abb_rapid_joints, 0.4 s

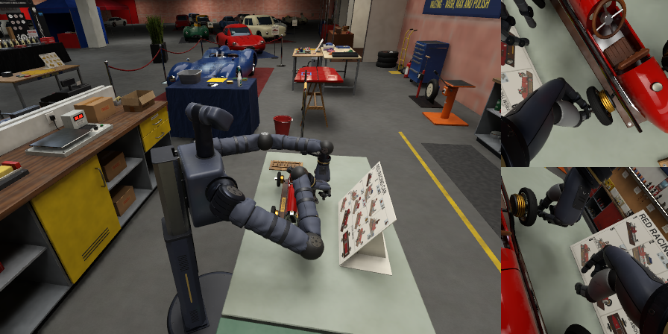R joints 58 35 -56 120 30 -95 53, 548 -117 102, 17 -7 -98, 98 14 16, 12, tips 15 28 124, 15 66 125, 6 43 74, -10 40 66, -22 39 60. L joints 89 2 -88 45 88 -94 -73, 637 61 78, 24 56 -79, 38 70 61, 0, tips 13 -42 124, 17 -51 125, 6 -45 63, -10 -43 56, -22 -42 51. Torso joints 647. Base. Camera -116 -1008 892, 29 82 -49, 94 -35 -3
T_ROB_R: MoveAbsJ [58.2,34.6,-56.0,120.0,29.5,-94.6,52.5], vmax, fine, tool0;
T_ROB_R: g_MoveTo 11.9;
T_ROB_R: Set_thumb [15.4,27.7,123.8];
T_ROB_R: Set_index [15.4,65.9,125.2];
T_ROB_R: Set_middle [5.8,43.2,73.8];
T_ROB_R: Set_ring [-9.9,40.3,65.7];
T_ROB_R: Set_little [-21.6,39.3,59.7];
T_ROB_L: MoveAbsJ [89.1,2.1,-87.6,45.0,88.0,-93.5,-73.4], vmax, fine, tool0;
T_ROB_L: g_MoveTo 0.0;
T_ROB_L: Set_thumb [13.1,-41.6,124.2];
T_ROB_L: Set_index [16.6,-51.0,125.3];
T_ROB_L: Set_middle [6.4,-44.8,62.8];
T_ROB_L: Set_ring [-9.8,-42.7,56.3];
T_ROB_L: Set_little [-22.0,-42.0,51.4];
Set_torso [646.5];
Set_base [0.0,0.0,0.0];

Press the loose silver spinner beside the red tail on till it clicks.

T_ROB_R: MoveAbsJ [58.1,34.7,-55.9,119.9,29.6,-94.3,52.4], vmax, fine, tool0;
T_ROB_R: g_MoveTo 12.4;
T_ROB_R: Set_index [15.2,66.5,125.7];
T_ROB_R: Set_middle [5.7,43.3,74.0];
T_ROB_R: Set_ring [-10.0,40.3,65.3];
T_ROB_R: Set_little [-21.4,39.3,59.7];
T_ROB_L: MoveAbsJ [89.8,-5.2,-87.3,32.0,87.8,-94.8,-79.1], vmax, fine, tool0;
T_ROB_L: g_MoveTo 0.3;
T_ROB_L: Set_thumb [15.6,-53.8,119.6];
T_ROB_L: Set_index [18.6,-39.0,120.4];
T_ROB_L: Set_middle [6.4,-44.8,63.1];
T_ROB_L: Set_ring [-9.8,-42.5,56.3];
T_ROB_L: Set_little [-21.7,-42.0,51.3];
Set_base [-0.3,0.0,0.1];
